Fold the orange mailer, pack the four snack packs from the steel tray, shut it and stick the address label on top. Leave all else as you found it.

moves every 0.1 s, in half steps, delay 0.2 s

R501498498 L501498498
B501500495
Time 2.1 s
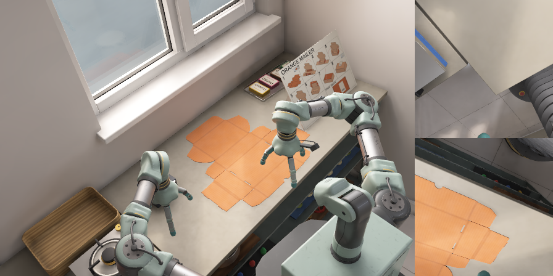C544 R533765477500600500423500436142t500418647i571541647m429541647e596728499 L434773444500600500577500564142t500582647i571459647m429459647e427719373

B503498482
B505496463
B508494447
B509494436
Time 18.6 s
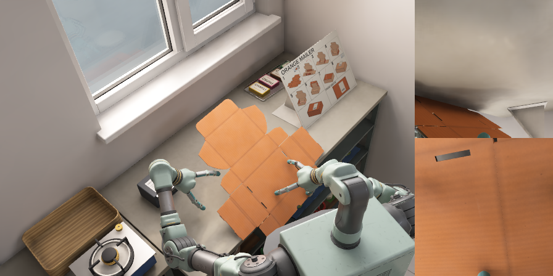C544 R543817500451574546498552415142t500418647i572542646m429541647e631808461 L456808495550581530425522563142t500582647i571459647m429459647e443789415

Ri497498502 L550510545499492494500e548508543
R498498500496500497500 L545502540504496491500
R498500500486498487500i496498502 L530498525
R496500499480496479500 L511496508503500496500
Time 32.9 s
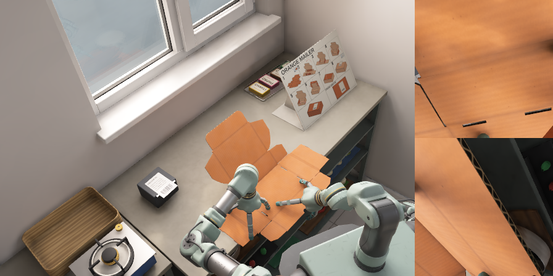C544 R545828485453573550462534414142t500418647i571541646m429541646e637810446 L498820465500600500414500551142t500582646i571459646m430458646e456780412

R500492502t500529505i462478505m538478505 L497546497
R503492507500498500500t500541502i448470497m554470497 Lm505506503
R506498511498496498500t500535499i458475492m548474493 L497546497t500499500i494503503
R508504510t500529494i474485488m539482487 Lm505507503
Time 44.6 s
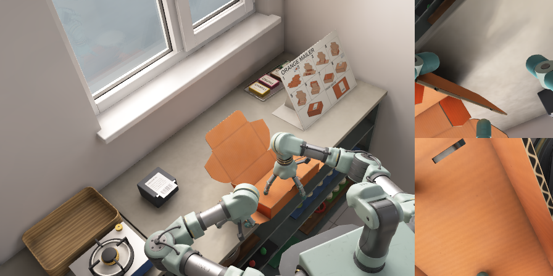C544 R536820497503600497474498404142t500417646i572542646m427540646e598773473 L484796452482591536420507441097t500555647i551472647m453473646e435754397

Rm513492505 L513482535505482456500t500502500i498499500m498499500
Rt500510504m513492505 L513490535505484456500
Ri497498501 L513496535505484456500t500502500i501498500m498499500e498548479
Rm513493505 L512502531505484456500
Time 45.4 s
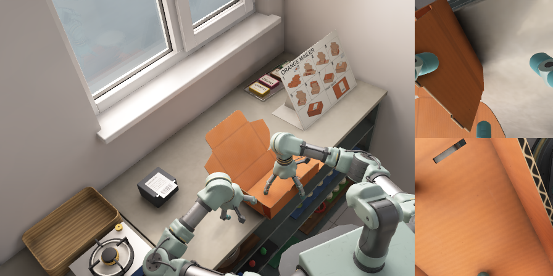C544 R536820498504600497473498404142t500418647i569540647m428541646e598773474 L488792463520589541446545429102t500559647i551471647m449471646e433764390

L509520524499486455500t500502500m498499500
Rt500508502i500500501 L510522522497486454500t500503500i504496499m497498500
L510522522497486456500i504497499m498499500
L507524524497486456500t500503500i505496499m497498500e518554483
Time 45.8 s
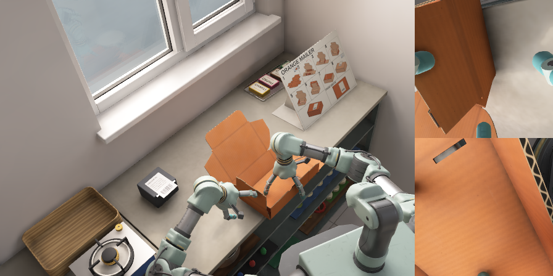C544 R536820498504600497473498404142t500418647i570540647m428541646e598773474 L490795468540581543467557424108t500562647i554468647m447469647e434772386

Ri499499501m515492506 L507524524495486456500i503497500m498499500e521556486
L505526524495486454500t500502500i503497500m498499500e523554487
Rt500508503 L503524525495488454500t500502500i502498500m498499500
Ri498498501 L502524527495488454500
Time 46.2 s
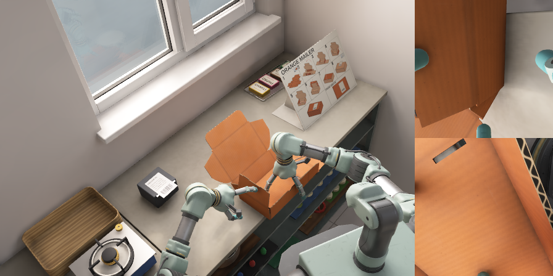C544 R536820498504600497473498404142t500418646i572542647m428541646e598773474 L492799472557569545490561421116t500565647i559466646m444468647e437781383

L500524531495490456500t500502500
Rm515493505 L495524542497492458500t500501500
Ri498499500 L488522557501494465500i499500500
L490516567503496476500
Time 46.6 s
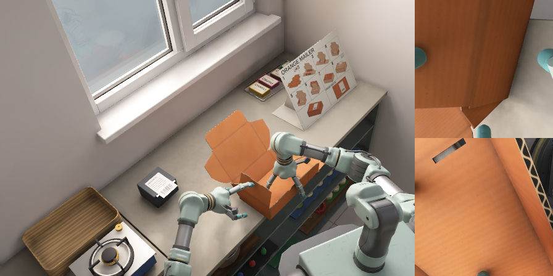C544 R536820498503600496473498404142t500418646i571541647m429541647e599773474 L492804477572550548514557419120t500567647i561465646m443467647e442791382

L497508571504498491500t500499500i497501501m501500500
L520500543504500501500t500496501i493504502m505503501
Rm515493504 L540498504501500506500t500488501i483509502m515509501
L553496470498498508500t500477500i470517500m529517499
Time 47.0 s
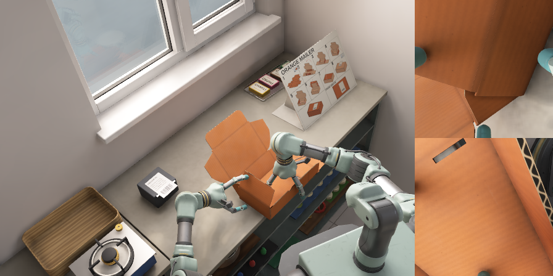C544 R536820498503600497473498404142t500418647i570540647m429541647e599773474 L490806488576541550521557421119t500567647i560466646m443467647e447793388

Rm515492504 L554496458496498509500t500467496i457526492m542524491
Ri501500500 L540498466t500509499i508496499m491495499
Lt500520499i524487499m476487499
Rm511490505 Lt500523500i533482499m474485498
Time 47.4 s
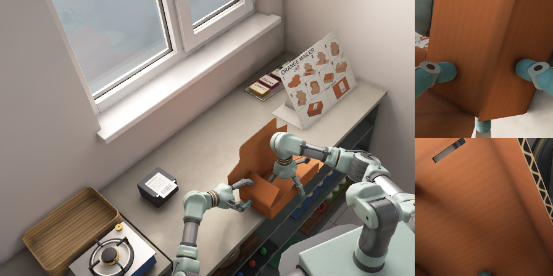C544 R536820498503600497473498404142t500418647i571540646m431543647e599773474 L497805484574545550519558421061t500542647i529482646m467480647e447794387

Ri498501501 L504498501t500507499i521489496m488494498
Rm511490505 Li512494497m499500500
Rm510490504 Lt500498500i505497498m504502501
Rt500507502m510489504 L502500502499500504500t500496500i496502501m502501501
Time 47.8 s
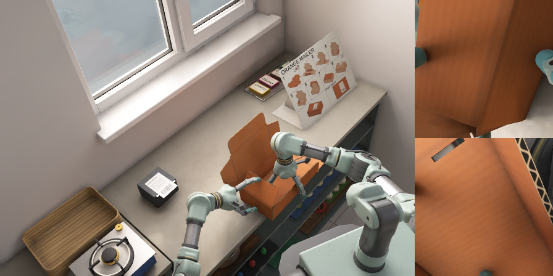C544 R536820498503600496474497403142t500418647i572541646m431542647e599773473 L500805482574545550519558420120t500564647i562464645m441466646e447794385

Ri497499501m509489504 L505504503496498518500i491505502
L507508508496496530500t500498500i486508502
Rt500507503m509489504 L507510508495494536500t500501500i487507502
Rt500508503i498499501m508489504 L504514509493492533500t500496500i498501501
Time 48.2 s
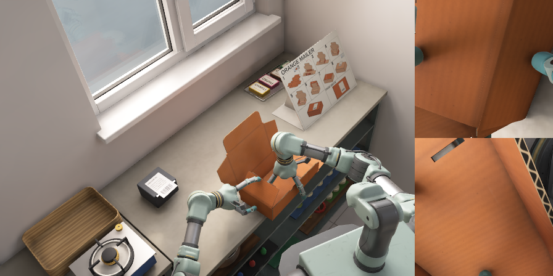C544 R537820497503600496474497403142t500417646i571541646m431542647e599773473 L500806483571549550516558420116t500560646i561465645m442467646e446794386

L500520508488488530500t500501501i492504502m506503501
Rm508489504 L496524507482484525500t500488501i475514500m523513500
Ri499500501m507489504 L489522502477476513500t500474497i457525493m540523493
L485516495475468503500t500471496i457525490m538522491e496490507
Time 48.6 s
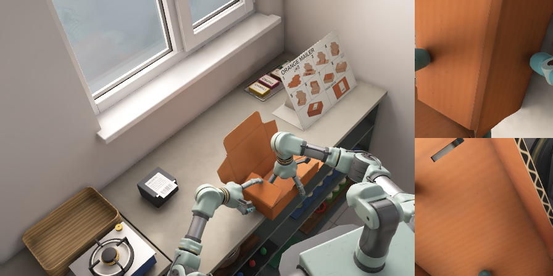C544 R537820497503600496474497403142t500417646i570541647m431541647e599773473 L500809484558564550509556418108t500559647i557468646m446469647e445789389

Rt500508503 L491510484474464497500t500482496i470517491
Rm506489504 L502504482478464497500t500496500i497502501m505509499
L514502481481468502500t500506501i511492504m492508501
Ri498499501 L520502482484474509500i509493503m492504501
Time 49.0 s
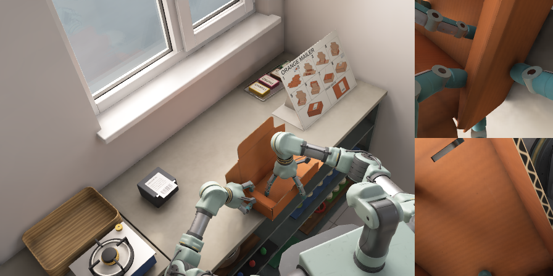C544 R536820497503600496475497403142t500417646i571542647m431541647e599773474 L497811483546573550523545414050t500538645i524488643m475476645e444786391

Rm505488503 L524504485483482515500t500501500i499502499m502503499
L524504491481490521500t500499499i494506497m507501498
Ri498498501 L524504495481496524500t500500499i495506497m507501498
Rm504489502 L523502499478500526500t500500501i501500501m499504500
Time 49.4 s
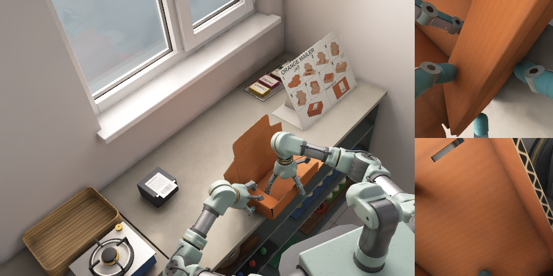C544 R536820497503600496475497403142t500417646i571541647m431541648e599773474 L499812481534580549533539414067t500542646i532480646m463474647e444784394

L521502498476500526500t500495500i497502501m506509499
Ri499499500m503489502 L519504498472500525500t500487498i487508497m517515496
Ri499500500 L515504499470500524500t500476493i472517488m531520488
L513504499468500524500t500468486i462524475m540522477
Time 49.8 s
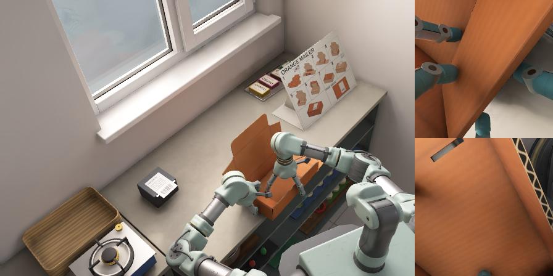C544 R537820497503600496475497403142t500417646i571540647m430541647e599773474 L502813480520590539529532410061t500539646i530481646m464479646e447777403

L513504499467500522500t500478490i473517482m530514484
Rm503489502 L515504499468500518500t500481493i476516486m520505492
L515504499468498514500t500490498i484513493m505493503
Ri499500500m502490502 L513508497471498512500i485514494m505492503
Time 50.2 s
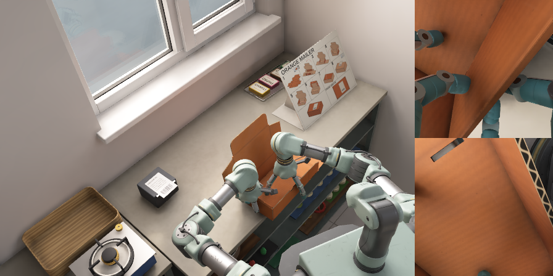C544 R537820497503600496475497403142t500417646i571540647m430540647e599773474 L502814479504598519525517405021t500521641i516487641m487502636e454766416

L511512496474498507500t500494498i489514495m503491503
L511514494479500502500t500492496i486516492m505493500
Ri499501501m503492503 L510514492484500497500i487516492m506494499
Rm503493503 L508514491489500496500t500489494i481520488m511497496
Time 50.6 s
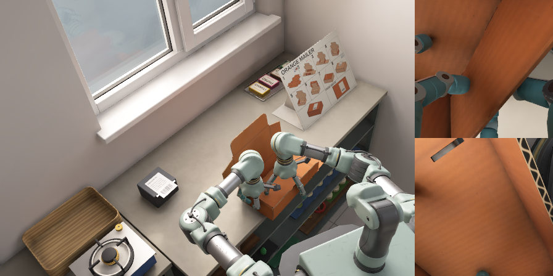C544 R537820497503600496475497403142t500417647i571541646m429539646e599773474 L503814478498600505525506403021t500520643i516485642m486499639e459761422

Rm504494503 L508514489t500480488i471525477m522503488
Ri498499501 L506514489t500480488i470527475m523504487
Rm504495502 L507514487m522503487
Li473528477m520500489
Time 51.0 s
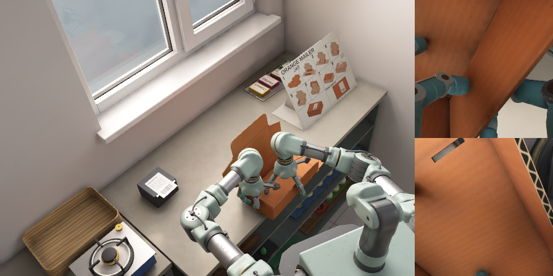C544 R537820498503600497475497403142t500418647i572542646m428538647e599773474 L503815478499600503525503403017t500517642i515484642m489501638e459761422

Ri498499501m504496502
Li473529477
Rt500507502i498498501m505497502
Rt500506502 Lm519498490
Rm505497502 Li473530476m519497490
Rm505498502
hold
Li474531476m519496491
Rm504499501
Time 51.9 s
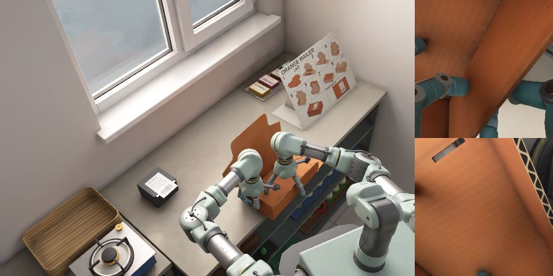C544 R537820498503600497475498403142t500418647i571541647m429539647e599773474 L503815478500600503526503403016t500515641i515484642m490501638e459761422

Rt500505502 L508512491m519494491
L509512494
Ri499500501m504499502 L511514494
Rm504500502 L511516496i474532475m519493492
L511522494
L511528494i471524477m519504487e514526503
L511532494
Rt500505502m505501501 L509532494
Ri497499500 Li472524479m517501489
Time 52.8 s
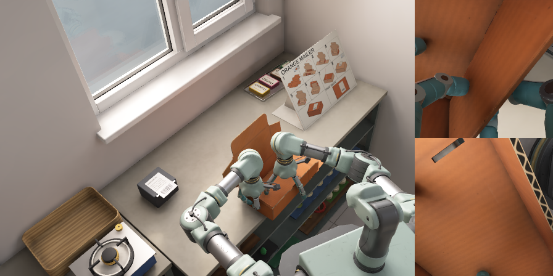C544 R537820498503600497474498403142t500418647i572541647m429540647e599773474 L503815478500600503525503403015t500515641i514484641m491503637e459762422

hold
Rt500505502m505502501
hold
hold
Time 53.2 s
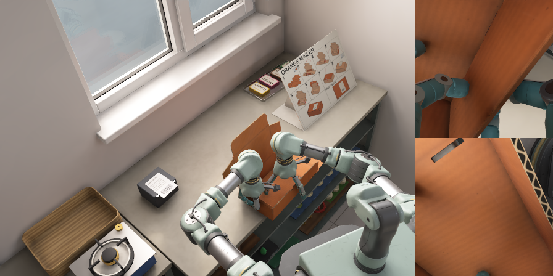C544 R537820498504600497474498403142t500418647i570540647m429540647e598773473 L503815477500600503524503403015t500515641i514483641m492504636e459762422

Ri499501501
Rt500504501i500501501
Rm505502502
hold
Rt500503501
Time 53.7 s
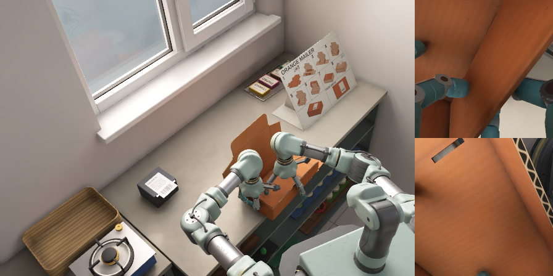C544 R537820498504600497474498403142t500418647i572542646m429540646e598773473 L503815478500600503524503403015t500515641i514483641m492504636e459762422

Lt500485491i474524481m515500491
Ri497499501m505502501 L511530496t500488493i476522484m512498494
Rt500504502 L513528499t500489494i478521486m511497495
Ri497499501m505503501 L511524496t500490495i479521487m509497496
L509520496t500491495i480520488m509496497
L509526496m508496497
Rm504503501 L509532496t500487493i476522484m513498494
L509532494t500484491i473524480m516500491
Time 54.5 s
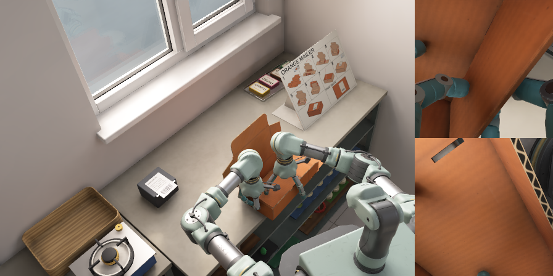C544 R537820498503600497474498404142t500418647i570541647m429541647e598773474 L503815478500600503524502403015t500516641i514484641m492504636e460762422

Ri499500500 Li472524479m516500490
Rt500503501 Lt500484491
hold
Ri500500501
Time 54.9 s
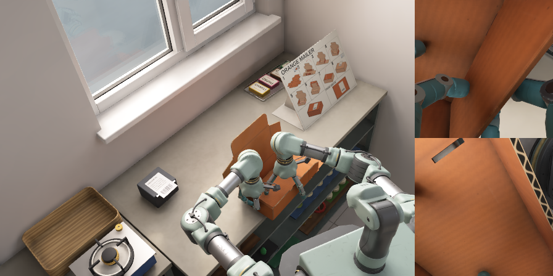C544 R537820498504600497474498403142t500418647i570541647m429541647e598773474 L503815478500600503524503403014t500515640i514484641m492504636e459762422

hold
Rt500503501
Ri498499501
Rt500502501
Ri497498501
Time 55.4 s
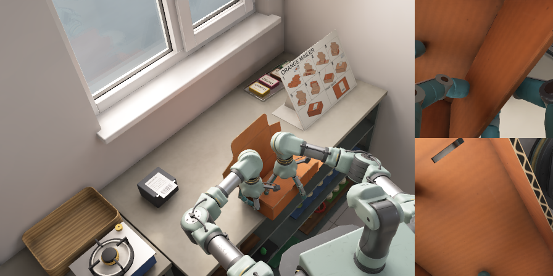C544 R537820498504600497474498403142t500418647i571540647m429541647e598773474 L503815477500600502524502403015t500515641i514484641m492505635e459762422

hold
Lt500487493i475523483m513498494
L511530498t500492496i481520488m507495498
Ri499500500 L513528499t500495498i485517492m504493501
L511524498t500497500i487516495m501491503
Ri499501500m504502501 L509518496t500499500i489514495m499490504
L509524496t500500501i490513496m498490504
L509528496t500496499i485516492m504495500
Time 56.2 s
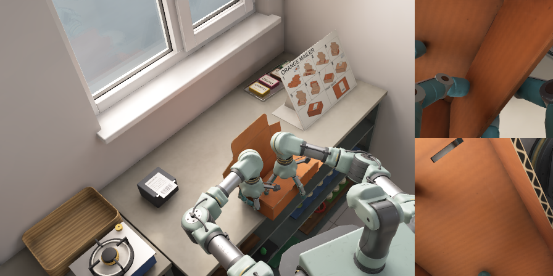C544 R537820498503600497474498404142t500417647i571540647m429542647e598773474 L503816478500600502525502403016t500516641i515484642m490502637e460762422

Rm504501501 L508528493t500486492i474522481m517503489
Lt500483490i471523478m521505486
Ri500500501 Lt500478489i468525475m524507484
Li469526476m522505486
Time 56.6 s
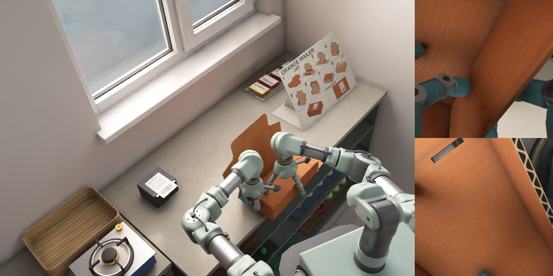C544 R537820498504600497474498403142t500418647i571541646m429542647e598773474 L503817477500600502525502403013t500514639i513485641m491502637e460763422

Rt500502500i499500501 Lm520504487
Rm504501501
Ri497499501
Ri496499501
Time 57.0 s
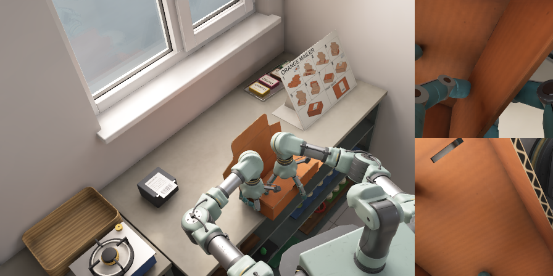C544 R537820498503600496474497403142t500417646i573542646m429541646e598773473 L503817477500600502524502403011t500513641i512484642m493504637e460763422

Rm505501501
hold
Rt500504502
L506518499
Rm505500502 L506512499
Rt500504502 L504504499
L504498499
Rt500504502 L505494497
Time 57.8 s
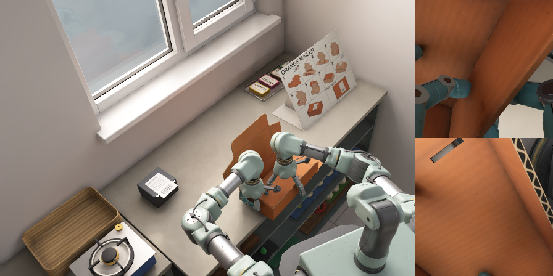C544 R537820498504600496474498403142t500417646i570541647m429541646e598773473 L503817477500600502524502403011t500513641i512484642m493504637e460763422

Rt500504502 L505494497t500481488i469527473m520504485
Rm505499502
hold
Rm505499503
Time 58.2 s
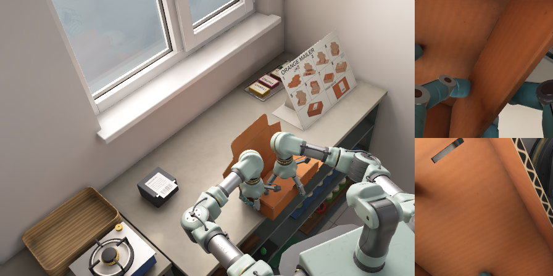C544 R537820498504600497474498403142t500418647i571541646m429542646e599773474 L503816477500600501524501403011t500513641i512484643m493504637e459762422

Rm505498503 L504496499
Rt500503501
Ri499499501
Rm505498502 Lt500486491i475519482m514504490
Rt500503501 L511496496498494500500t500496498i492507497m504501498
Rm505497502 L516498493498490500500t500501500i501500500m499500500
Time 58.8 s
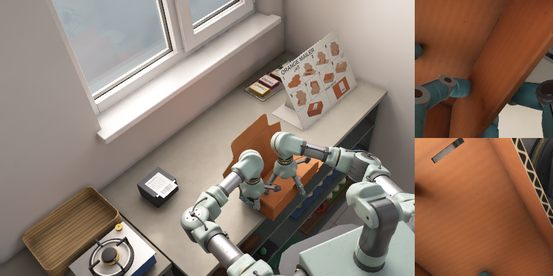C544 R537820498503600497474498403142t500418647i571541646m429542647e599773474 L503816477499600501525501403011t500513642i512484643m493504637e459762422

R505524495t500503501 L516500493t500502500i501500500m498499500
L513506495t500503500i501500500m498498500
Rt500503501 L511514498t500503500i501501499m497498500
L508520500t500503500i501502499
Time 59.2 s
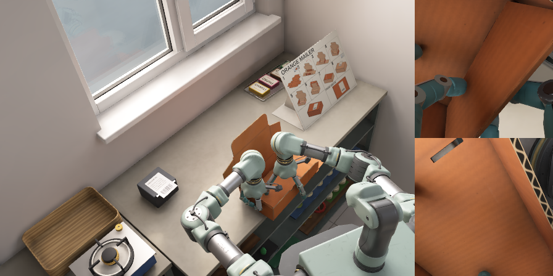C544 R537820498503600496474497403142t500417646i571541646m429541647e599773474 L504816476499600501528501404018t500515642i515480645m491503638e460761422

Rm504497501 L506522499m498498500
Ri498500501 L504518499t500509504i508506502m495489508
Rt500504501 Li508505502m495489508
L500504500m497492506
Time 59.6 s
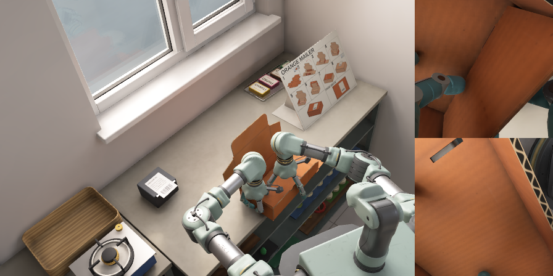C544 R537820498504600496474497403142t500417646i571541647m429541646e599773474 L505819476499600500529500404025t500521643i520481645m487499640e460763422

Lm502497502
Rt500504502m505497503 Li501500501m504499501
Rt500505502 Lm505500500
Ri497499502 Lm505501500
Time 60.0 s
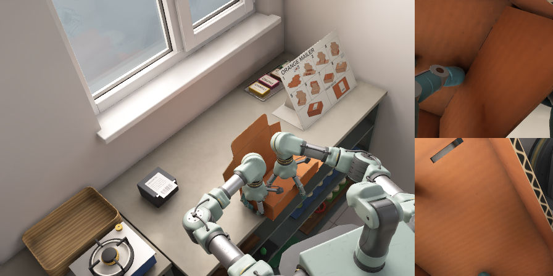C544 R537820498504600496474497403142t500417646i571541647m429541646e599773474 L505819476500600500529500404034t500527646i527484647m484493647e460763422

Rt500505502 Lm506501500
Ri497499501 Lm507501500
Lm508502499
Rt500506502m506497502 Lm509502498
Lm510503498
hold
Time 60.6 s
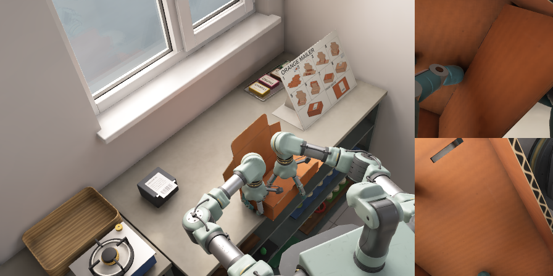C544 R537820498504600496474497403142t500417646i570541647m429541647e599773474 L505819476500600500529500404033t500527646i527484647m486495649e460763422

Rt500506503 Lt500493498i489506496m515505492
Lt500480492i473516486m529513478
Lt500470484i461522473m540519462
Ri499499500 Lt500476485i466519474m537516463
Rt500506502m505496503 Lt500479487i471516478m536514466
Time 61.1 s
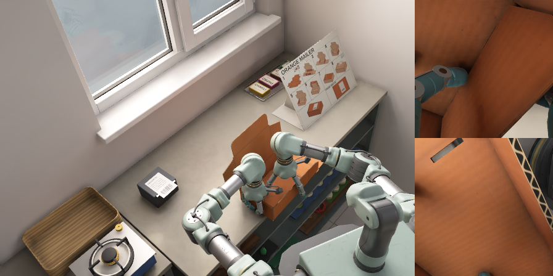C544 R537820498504600497474498403142t500417647i570541647m429542646e599773474 L504820476499600500529500404011t500515642i516491643m495504643e460764422

hold
Lt500485492i480511486m527511478
Ri500501500m505495503 Lt500496497i494503496m509504494
Lt500501499i501500499m499500499
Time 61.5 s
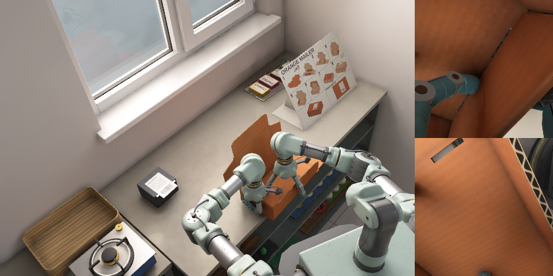C544 R537820498504600497474498403142t500418647i570540647m429542647e599773474 L504820476499600500529500404005t500512641i512494642m496504643e460764422

Rt500505502i501501500 Lt500502499i502499499m499499499
L506496499500500498500t500502500m499498499
hold
Rm505495502 L504488499t500504501i502500500m497495500
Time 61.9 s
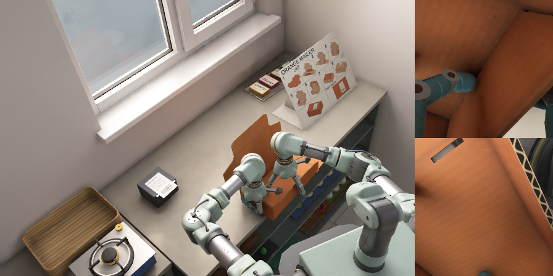C544 R537820498503600496474497403142t500417647i572541646m429542647e599773474 L505820476499600500529500404013t500516641i516491643m492503644e460764422

L502452498t500510503i506497502m487488502e499476506
Ri498499501m505495502 L499412494t500514504i509495503m481484502
L501390484t500514504i511494503m480482501
L503398476500502500500t500508502i511494502m490490501
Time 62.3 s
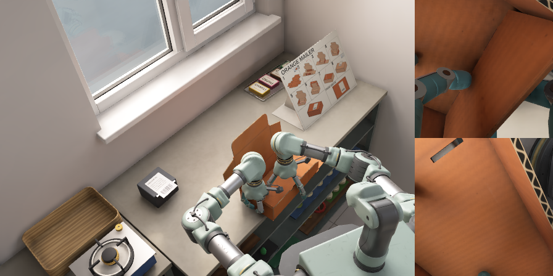C544 R537820498504600497474498403142t500417647i572542646m429541646e599773474 L505813475500600500529500404033t500526644i524487645m481493645e459760422

L507428477500512500500t500501501i508495501m498497501
L503458484498526500500t500500501i506496500m500500501
Ri497499502 L504482491498536500500t500500501i500499500
L503494495498542500500t500502500m498499500
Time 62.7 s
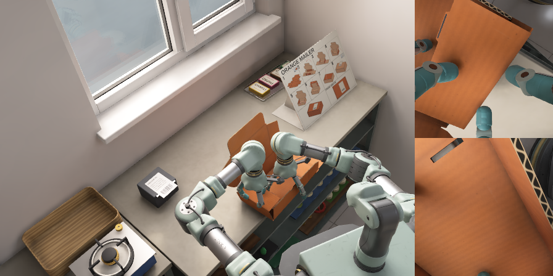C544 R537820498504600497474498403142t500417647i572541646m429541646e599773474 L506799472500600501523501403054t500533647i534480647m472484646e457748422

L503498495500544500500e504520501
Ri497499501m506495503 L503500495500544500500t500504499i501500499m497498500
L503498495500544500500i502500500
L503498495500544500500t500504500i503499500m497498500
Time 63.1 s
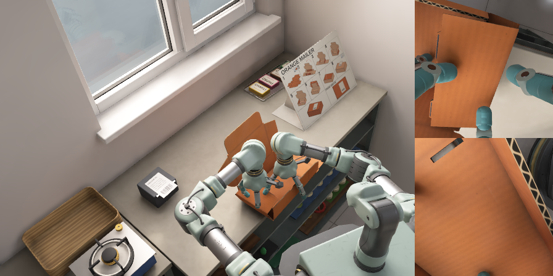C544 R537820498504600496474498403142t500417647i571541647m429541646e599773474 L506798471500600500500500400056t500534647i533480647m470483646e457749422

L503498495500544500500i503499500
Ri499500500 L503498495500544500500t500503500i504498500m497498500
L501498494500542502500i503499500e506520501
L501498494500542502500t500503500i503498500m497498500
